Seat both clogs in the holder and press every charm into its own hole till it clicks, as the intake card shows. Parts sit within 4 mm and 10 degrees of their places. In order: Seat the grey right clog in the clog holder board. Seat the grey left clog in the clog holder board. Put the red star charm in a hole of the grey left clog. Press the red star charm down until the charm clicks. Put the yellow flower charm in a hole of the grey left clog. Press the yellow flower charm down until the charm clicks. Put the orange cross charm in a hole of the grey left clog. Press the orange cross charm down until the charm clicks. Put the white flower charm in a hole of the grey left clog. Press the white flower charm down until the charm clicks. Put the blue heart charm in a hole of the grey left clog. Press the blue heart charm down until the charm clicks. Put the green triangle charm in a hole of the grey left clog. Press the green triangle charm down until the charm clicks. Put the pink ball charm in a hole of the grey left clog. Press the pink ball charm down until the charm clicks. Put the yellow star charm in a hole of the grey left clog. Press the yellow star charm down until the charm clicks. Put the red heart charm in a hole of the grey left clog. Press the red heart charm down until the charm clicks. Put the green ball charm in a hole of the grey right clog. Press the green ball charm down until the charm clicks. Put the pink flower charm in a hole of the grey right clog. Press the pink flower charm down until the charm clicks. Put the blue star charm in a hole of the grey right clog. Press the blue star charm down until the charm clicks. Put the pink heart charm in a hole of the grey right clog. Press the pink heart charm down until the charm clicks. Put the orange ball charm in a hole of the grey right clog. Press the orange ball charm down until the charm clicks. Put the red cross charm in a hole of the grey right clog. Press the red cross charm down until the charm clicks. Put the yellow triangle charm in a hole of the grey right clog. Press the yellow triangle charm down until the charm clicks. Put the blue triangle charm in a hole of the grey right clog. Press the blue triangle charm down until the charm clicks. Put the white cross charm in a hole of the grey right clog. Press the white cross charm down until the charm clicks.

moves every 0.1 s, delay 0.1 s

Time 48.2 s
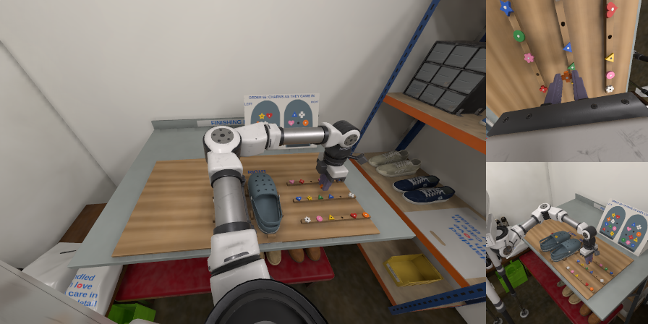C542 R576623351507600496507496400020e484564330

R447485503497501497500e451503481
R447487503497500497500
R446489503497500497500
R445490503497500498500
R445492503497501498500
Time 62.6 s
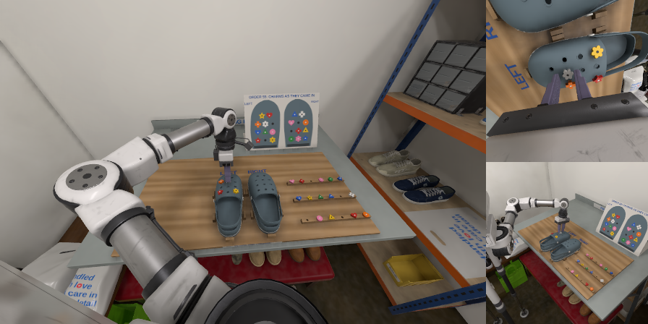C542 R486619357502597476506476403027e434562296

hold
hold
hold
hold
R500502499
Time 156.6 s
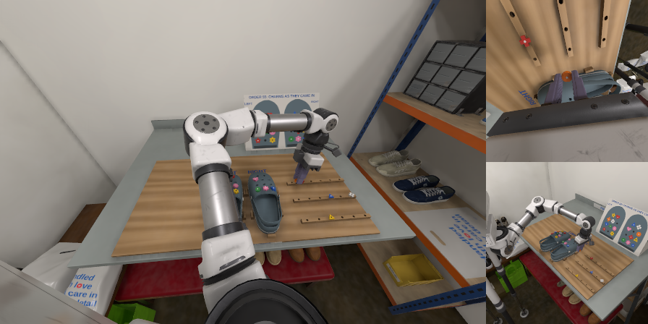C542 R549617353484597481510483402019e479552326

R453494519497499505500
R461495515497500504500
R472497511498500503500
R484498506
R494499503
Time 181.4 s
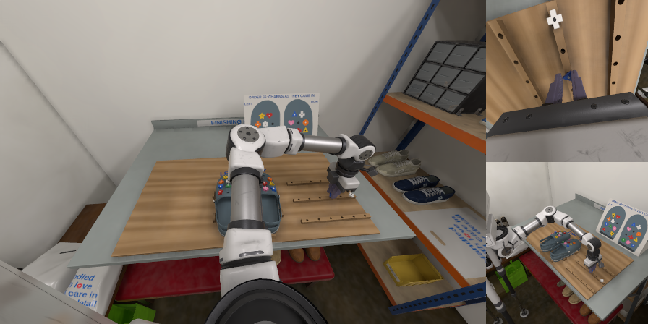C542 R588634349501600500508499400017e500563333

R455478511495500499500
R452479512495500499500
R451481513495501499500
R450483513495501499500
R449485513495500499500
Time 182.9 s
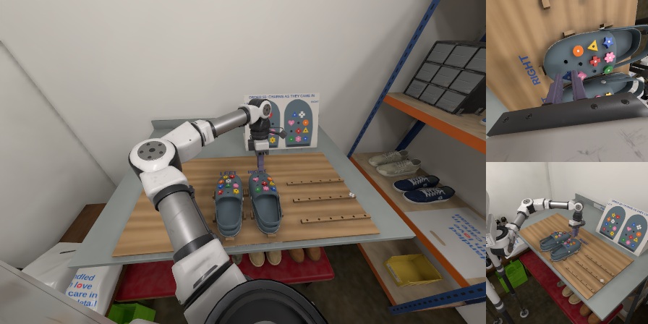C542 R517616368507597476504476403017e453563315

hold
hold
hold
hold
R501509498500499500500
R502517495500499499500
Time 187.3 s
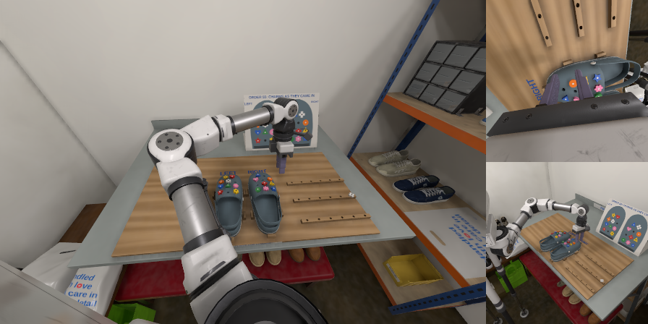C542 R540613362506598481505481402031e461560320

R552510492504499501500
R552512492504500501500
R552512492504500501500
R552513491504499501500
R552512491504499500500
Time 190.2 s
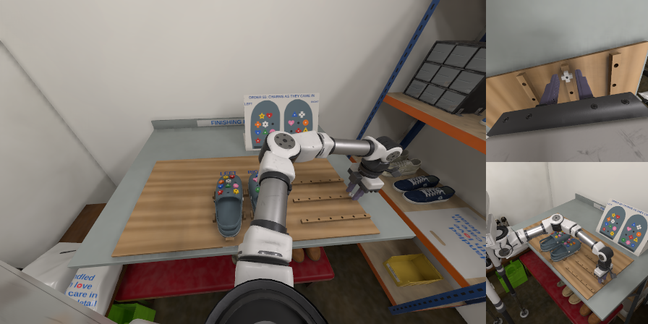C542 R611637350501600499508499400031e523568332

hold
hold
hold
hold
hold
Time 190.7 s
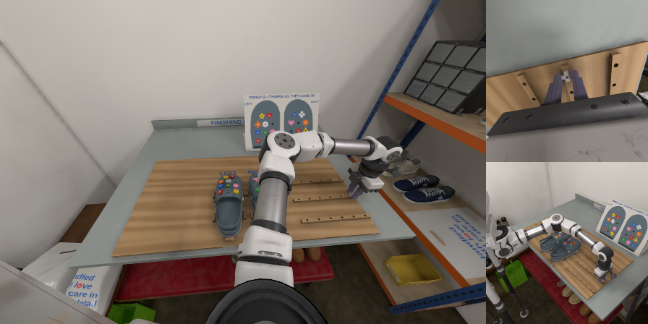C542 R611637350501600499508499400020e523568332

hold
R500495500
R498488500
R486481503499500500500
R471477506497500501500
R458476509496500501500
R452477509495500501500
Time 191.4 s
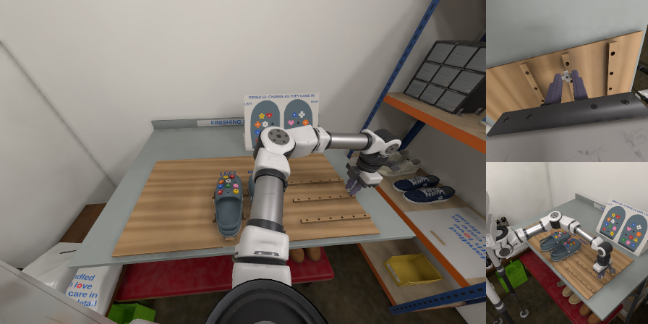C542 R605630351501600498508498400020e518564332

R448482510495500501500
R447486511495500501500
R446491511495500501500
R446494511495500501500
R445495511495501501500
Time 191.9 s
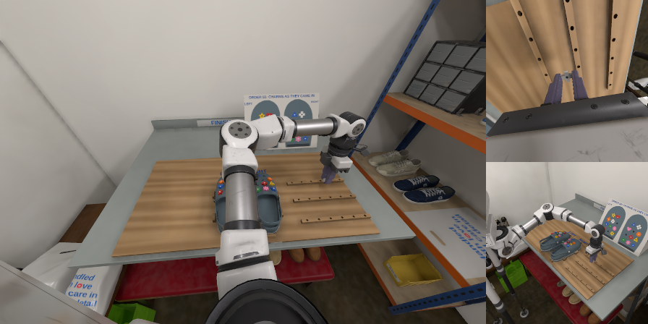C542 R579621356500599490508490401020e495560331

R446495511495501501500
R446495511496500501500
R446495511496500501500
R445495511495500501500
R445495511495500501500
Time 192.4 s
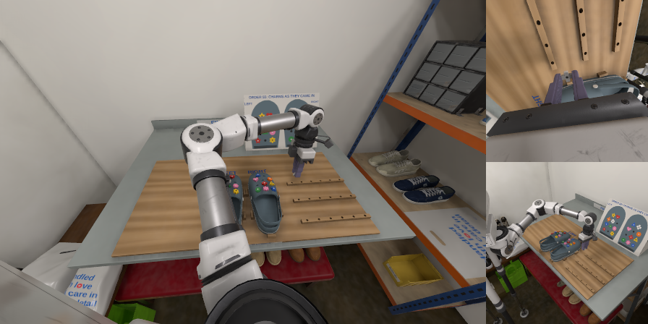C542 R550618362499598482507483402020e474560326

R448495510496500501500
R454495509496500501500
R466496507
R478498505498500501500
R489499502
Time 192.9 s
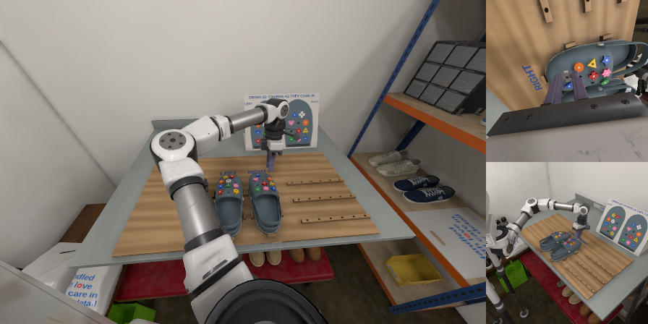C542 R526616367498597475507476403020e462560320

hold
hold
hold
hold
R500510498
R499519496499500500500
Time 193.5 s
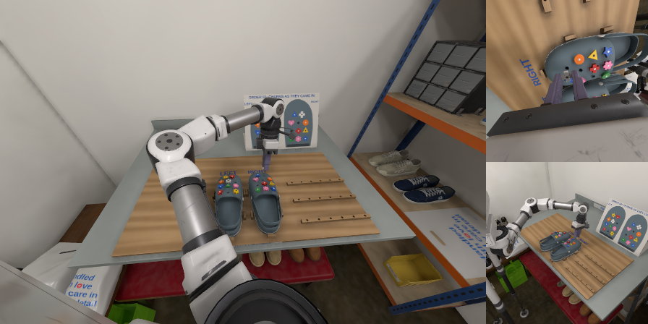C542 R523615368497597475507475404020e461560320

R499519495
R499513496
R499507498
R500503500500500499510
R500501501500500500506
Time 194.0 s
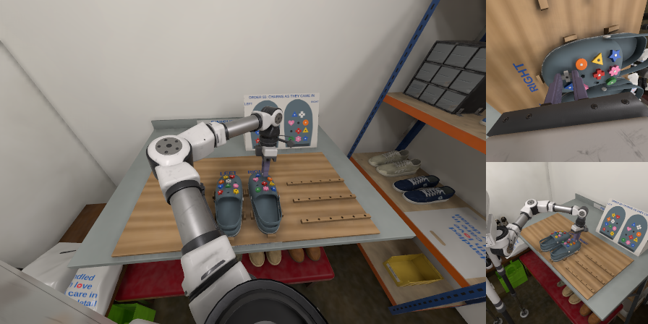C542 R523623366497596474507474404020e459564320

R500500501500500500500
hold
hold
R500496501
R500494502
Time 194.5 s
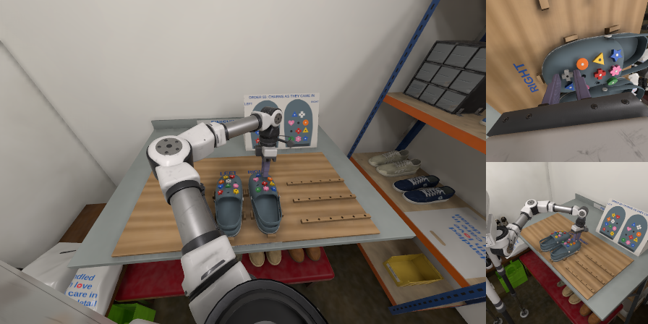C542 R523623366497596474507474404026e459564320

R500495501
hold
hold
hold
R500500500500500500474
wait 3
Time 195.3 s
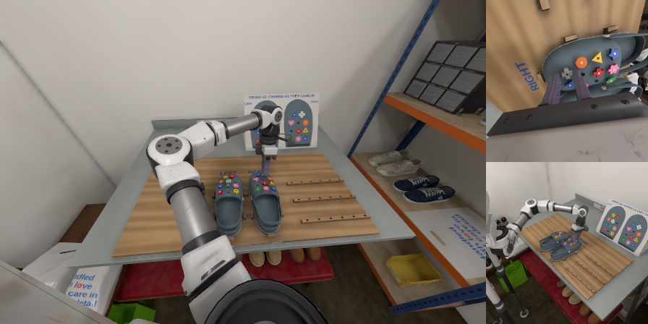C542 R523621367497596474507474404026e459563320

hold
hold
hold
hold
R500502500
R500505498501500500500
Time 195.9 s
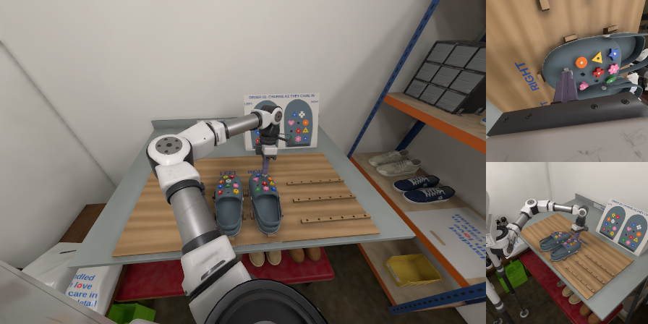C542 R523621367497596474507474404000e459563320

R500509496
R500512496
R500514496
R500513496499501500500
hold
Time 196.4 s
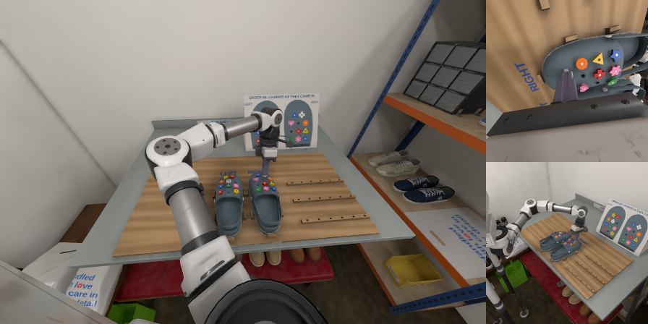C542 R523623367497597476507476403000e459564320

hold
R500502499
R500491502499500500533
R498476504502500500500
R495464503505500499540e496476490
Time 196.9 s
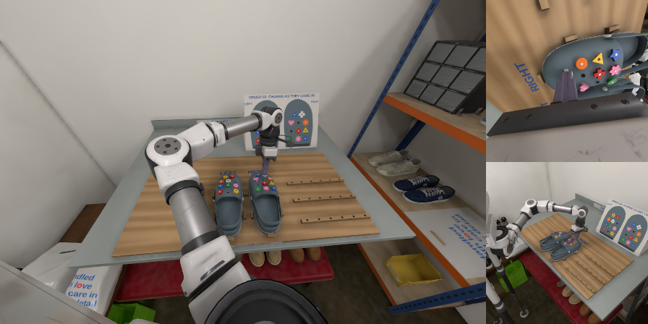C542 R523621366497597475507475403000e459563319

R486462497507499499540e486474482
R479464490508499499540
R473466485509499499540
R472468481508500498540
R472471481507500498540
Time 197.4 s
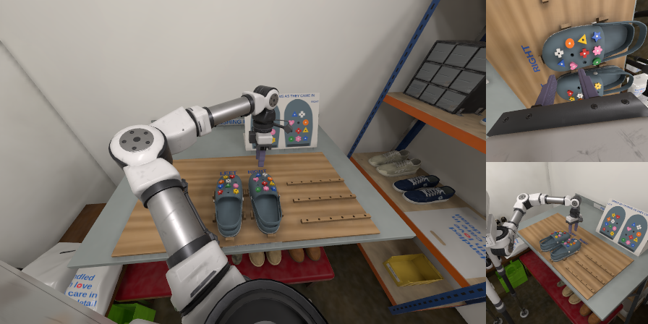C542 R515603364499599488507488401049e450551309

R475474483507500499540
R481480487505499500532
R487486491503499500500
R493494496
R498498499
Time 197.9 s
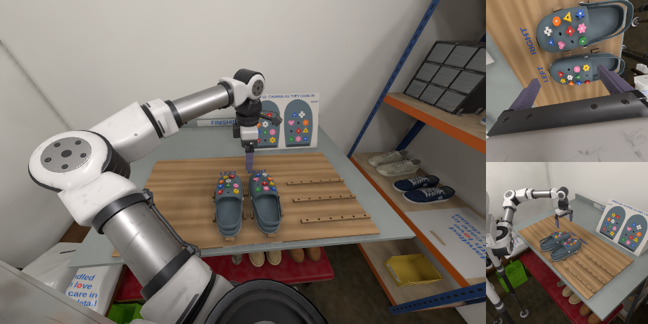C542 R503591356501600499508499400110e439546294

R500500500500500500500
hold
hold
hold
hold
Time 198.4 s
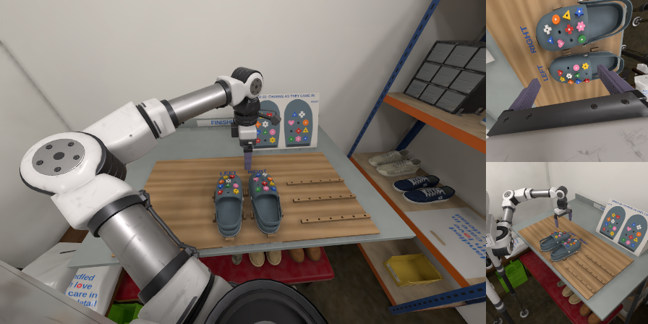C542 R503590355501600499508499400110e439545293

hold
hold
hold
hold
hold
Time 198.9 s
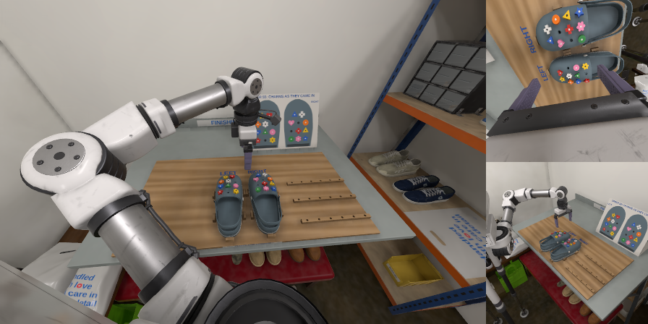C542 R503591355501600499508499400110e439546293

done
